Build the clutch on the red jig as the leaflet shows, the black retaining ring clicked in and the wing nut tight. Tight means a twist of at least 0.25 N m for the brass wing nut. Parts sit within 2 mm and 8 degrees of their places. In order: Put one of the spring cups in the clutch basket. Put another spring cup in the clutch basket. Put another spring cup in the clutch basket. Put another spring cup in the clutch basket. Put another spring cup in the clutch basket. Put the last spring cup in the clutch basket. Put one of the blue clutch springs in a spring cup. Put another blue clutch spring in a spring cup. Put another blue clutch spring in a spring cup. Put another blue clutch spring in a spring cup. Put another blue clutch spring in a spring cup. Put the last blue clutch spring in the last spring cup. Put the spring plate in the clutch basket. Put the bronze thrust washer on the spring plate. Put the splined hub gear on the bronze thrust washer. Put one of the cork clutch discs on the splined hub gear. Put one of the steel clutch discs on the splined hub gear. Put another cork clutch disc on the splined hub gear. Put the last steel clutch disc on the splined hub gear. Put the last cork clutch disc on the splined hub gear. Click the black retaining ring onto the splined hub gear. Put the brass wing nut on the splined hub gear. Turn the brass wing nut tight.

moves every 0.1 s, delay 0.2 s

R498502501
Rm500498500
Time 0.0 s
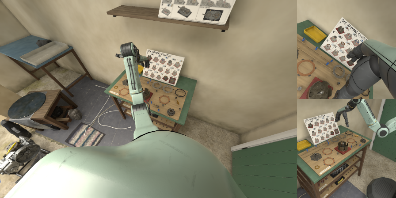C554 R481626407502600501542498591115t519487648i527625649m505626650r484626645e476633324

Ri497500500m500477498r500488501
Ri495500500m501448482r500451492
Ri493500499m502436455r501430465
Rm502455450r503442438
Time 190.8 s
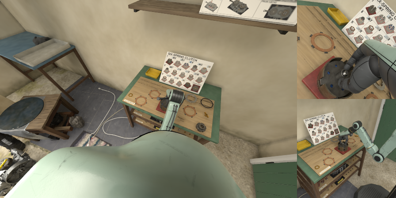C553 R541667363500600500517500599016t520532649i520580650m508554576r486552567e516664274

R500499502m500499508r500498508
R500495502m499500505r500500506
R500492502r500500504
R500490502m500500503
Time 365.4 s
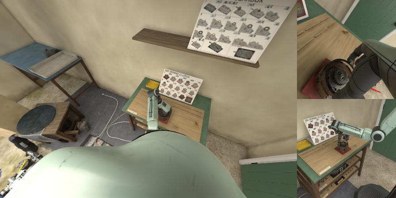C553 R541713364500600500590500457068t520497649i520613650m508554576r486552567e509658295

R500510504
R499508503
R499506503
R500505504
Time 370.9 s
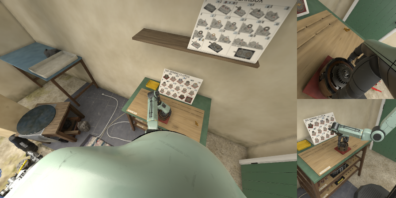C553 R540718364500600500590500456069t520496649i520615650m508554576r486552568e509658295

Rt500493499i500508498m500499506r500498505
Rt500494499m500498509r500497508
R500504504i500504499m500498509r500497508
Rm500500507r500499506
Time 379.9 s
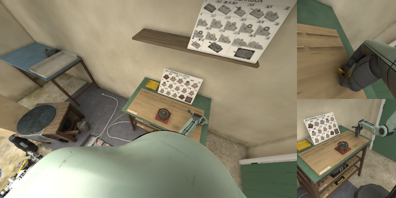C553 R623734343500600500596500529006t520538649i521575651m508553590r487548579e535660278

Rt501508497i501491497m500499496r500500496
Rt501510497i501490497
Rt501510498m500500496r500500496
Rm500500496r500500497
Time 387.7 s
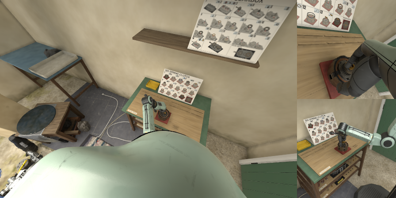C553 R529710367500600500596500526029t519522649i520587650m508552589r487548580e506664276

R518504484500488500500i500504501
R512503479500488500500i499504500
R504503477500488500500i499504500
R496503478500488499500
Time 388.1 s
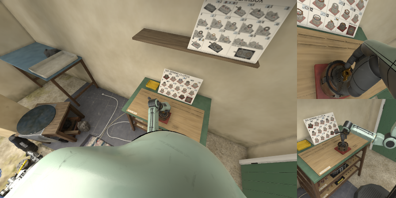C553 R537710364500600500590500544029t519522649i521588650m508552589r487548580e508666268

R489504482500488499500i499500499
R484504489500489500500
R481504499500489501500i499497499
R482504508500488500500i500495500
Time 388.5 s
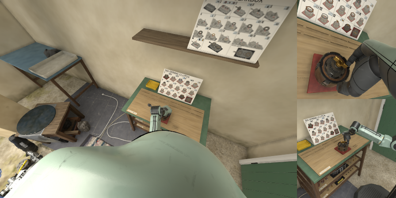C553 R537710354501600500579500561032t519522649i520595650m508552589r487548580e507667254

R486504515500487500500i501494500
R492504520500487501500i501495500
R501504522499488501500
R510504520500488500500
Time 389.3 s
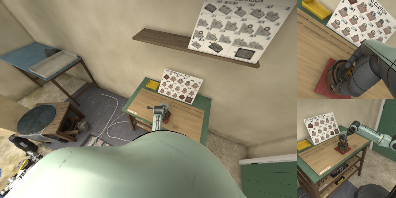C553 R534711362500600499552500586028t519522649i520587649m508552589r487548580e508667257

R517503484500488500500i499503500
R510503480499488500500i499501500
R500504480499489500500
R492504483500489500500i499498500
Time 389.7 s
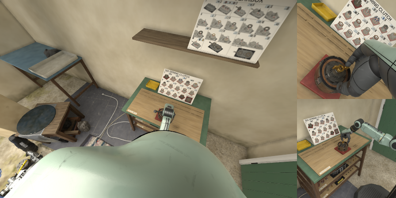C553 R543710358500600500534500594031t519522649i520592650m508552589r487548580e508667255

R486504490500488500500i500496499
R482503498499488500500i500495499
R482503506499488500500i501495499
R484504513500488500500i501496500
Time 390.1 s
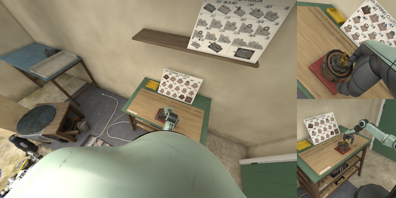C553 R541711351500600501516499599032t519522649i518594650m508552589r487548580e506667249

R492504519500488501500
R501504523499487501500
R511504522499487500500i500502500
R518504519500488500500i499504501
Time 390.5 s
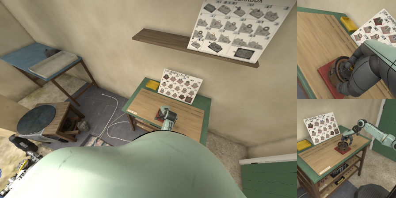C553 R535711355501600500498500600029t519522649i520587649m508552589r487548580e508667253

R524503512500489501500
R527503505500488501500i499504501
R525503497500488500500i499503500
R520503490500489500500
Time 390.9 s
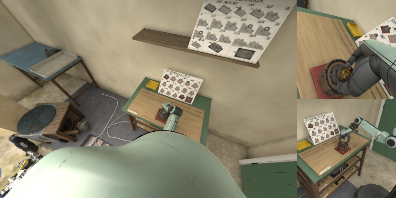C553 R541711361500600500478500598030t519522649i520589650m508552589r487548580e514666264

R512502485500489500500
R504503483499488500500i500497499
R494503485499488500500i500495499
R487503489499488500500i501494499
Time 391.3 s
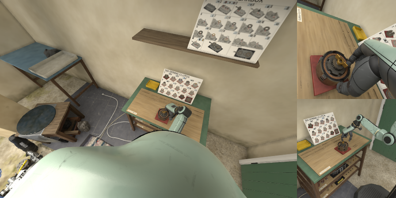C553 R549711357500600501461499592033t519522649i519595650m508552589r487548580e518666267

R483503496499488500500i501494500
R482503503499488500500i501496500
R485503513499488500500
R490504521499487500500i500501500
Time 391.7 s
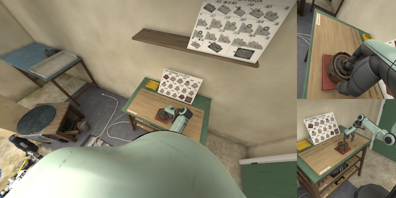C553 R546711352500600501446500584030t519522649i519590649m508552589r487548580e517666266

R498504525500487501500
R507503527500488501500i499504501
R516503524500489500500i499505501
R521503520500489500500
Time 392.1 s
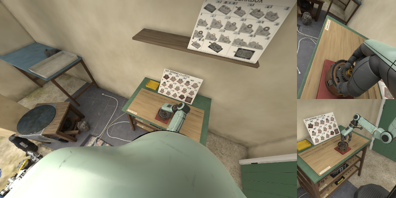C553 R540711358500600500429500570028t519522649i520586649m508552589r487548580e522664275

R524503512500488500500i499503500
R525503504500488500500
R520503495500489500500i500498500
R514504489500489500500
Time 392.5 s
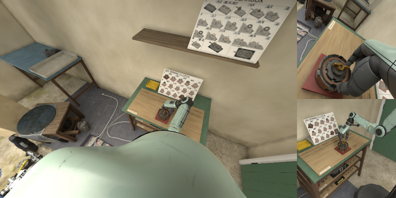C553 R548711365500600500417500556032t519522649i519593650m508552589r487548580e531658288

R505504485500488500500i500495499
R498502485499489500500i500494499
R497496491499493500500i501494499
R496491498499497500500i501496500
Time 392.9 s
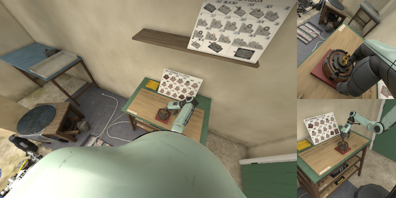C553 R553712361500600501409499542033t519522649i519595650m508552589r487548580e534656290

R486492508
R476496516
R472501520i500502501
R475504520i500502500
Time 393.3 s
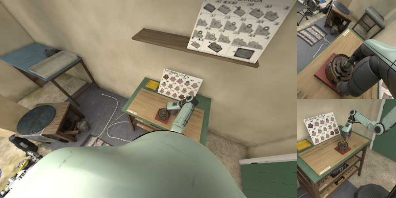C553 R550707358500600500406500534029t519522649i520587649m508552589r487548580e532657289

R486505513i500502500
hold
hold
hold
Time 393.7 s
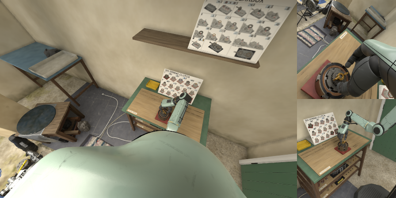C553 R541707364501600500406501534030t519522649i520590650m508552589r487548580e530657291

hold
R500503505
R500503505
hold
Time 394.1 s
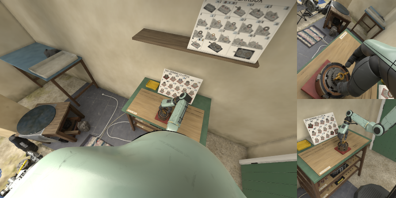C553 R540707364500600500406500534030t519522649i520590650m508552589r487548580e529657291

hold
Rt500502500i499499500
Rt500506500i499496500
R500504504t500509500i500492500
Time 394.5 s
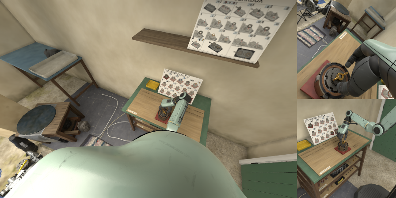C553 R540707365500600500406500534030t519522649i520590650m508552589r487548580e530657291

Rt500511500i501490500
Rt500503499i500496499
Rt501517496i502483496m500500498r500500497
Rt500501500i500498500m500500501r500501500
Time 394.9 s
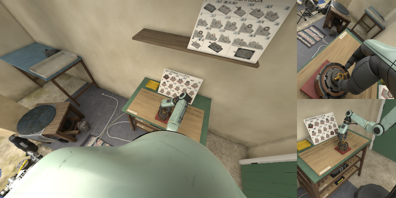C553 R540708365500600500406500534018t520531649i520584650m508552589r487548580e529657291

Rt500500501i500500501r500500501
Rt500502500i500498500m500501501r500500501
Rt502520494i503480494m500500497r500500497
Rt500498501i500501501m500501500r500499500
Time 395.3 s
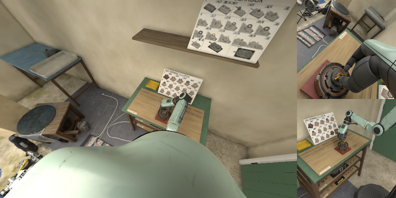C553 R540708365500600500406500534009t520536648i521578649m508552589r487549579e529657291

Rt499491502m500500501r500500501
R501505503
R501506503
R501507503
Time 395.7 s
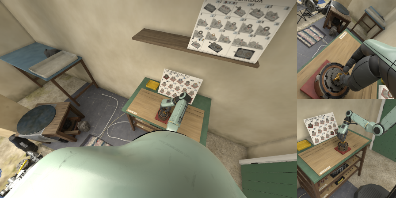C553 R540708365500600500406500534005t520539648i521574649m508553589r487548579e529657291

R501509504
R501510504
R501509504
R501508503500501500500
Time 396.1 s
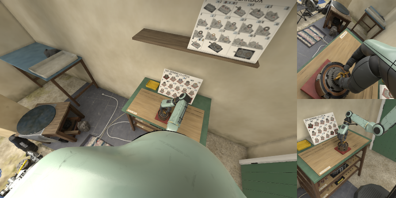C553 R540709365500600500406500534011t519535648i521577650m508552589r487548580e529657291

R500507503500508500500
R500505503500514500500
R501503503500513500500
R501503503500512500500
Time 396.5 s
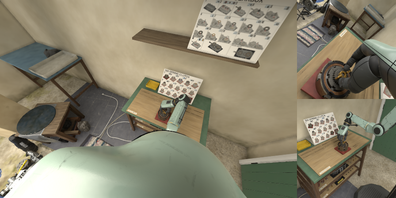C553 R540712365500600500408500539011t519534648i521577650m508552589r487548580e529658290

R501504503500523500500
R501504503500537500500i499500500
R501503502501541500500
R501503502501540499500t504502501
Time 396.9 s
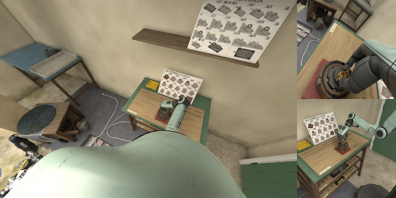C553 R540712365500600499421500562012t518534648i521578650m508552589r487548580e525661283

R501504503500535499500t506502500
R502503503501529500500t509503500i498499499
R503503503501520500500t512503500
R503503503500512499500t513504500
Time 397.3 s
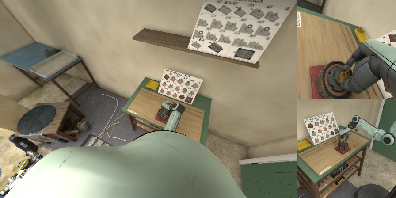C553 R540712365500600499468501595013t512533649i522578651m508552589r487548580e517666269

R503503503500508499500t514504500i497499499
R500502502500499500500t516504500
Rt517505500
Rt517505500i497498500
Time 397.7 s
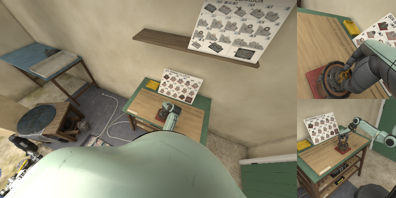C553 R540712365499600499488500599013t513533648i522578650m508552589r487548580e514666265

Rt518505500
R500502502t518505500
R500502502500501500500t519505499i497499499
R500502502500495499500t520501499i496503499
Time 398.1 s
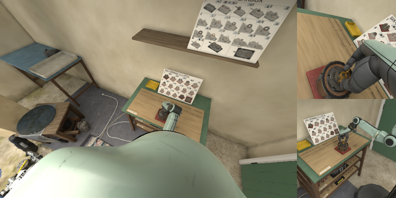C553 R539712364499600499484500599013t514533649i521578650m508552589r487548580e513666265

R499502502501488499500t521497499i496508499
R499502502501482499500t520492499i495513499
R498502501500478500500t518487499i495517499
R496499501499485501500t512485499i496515499
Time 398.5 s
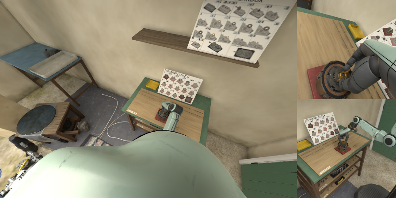C553 R540712365500600500473500596015t519532649i520580650m508552589r487548580e514666267

R498493502499495500500t499489499i500505500
R500488502t487496501
R501483502500501500500t485501501i502497501
R502478502500506500500t489503501
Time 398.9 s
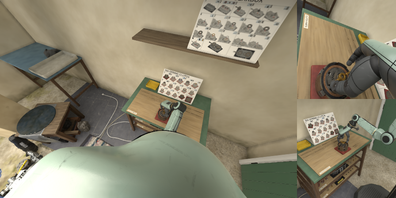C553 R539709364501600500452500588041t536515648i518599649m508552589r487548580e518665272

R502475502500511501500
R500474502500514501500
R500475502499516500500t499500500
R500475503499516500500
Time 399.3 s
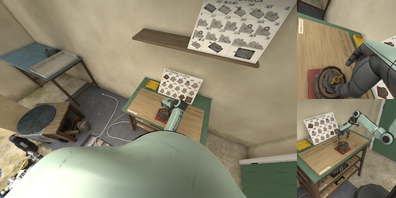C553 R540698364500600501460499592038t520517649i520596650m508552589r487548580e518665272

R500474503500515500500
R500476502500513500500
R500479503500511500500
R500488503499507500500
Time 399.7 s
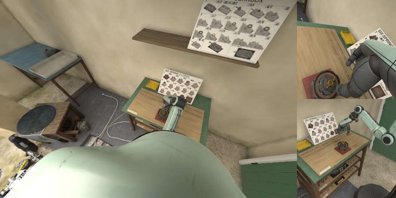C553 R540685364500600501484499599038t519517649i520596650m508552589r487548580e516665271

hold
hold
hold
hold
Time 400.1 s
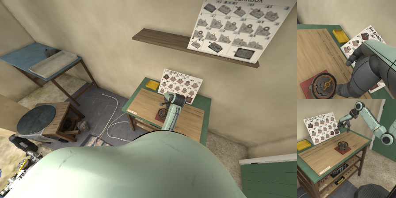C553 R540679364500600500495500600038t519517649i520596650m508552589r487548580e516665272

hold
hold
hold
hold
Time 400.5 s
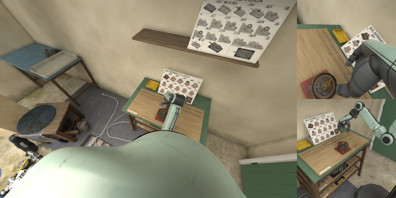C553 R540679364500600500494500600038t519517649i520596650m508552589r487548580e516665272

hold
hold
hold
hold
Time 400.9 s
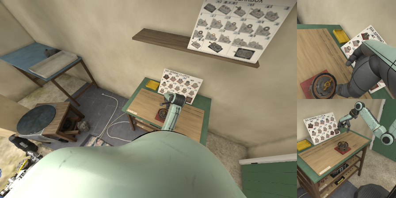C553 R540679364500600500494500600038t519517649i520596650m508552589r487548580e516665272

done
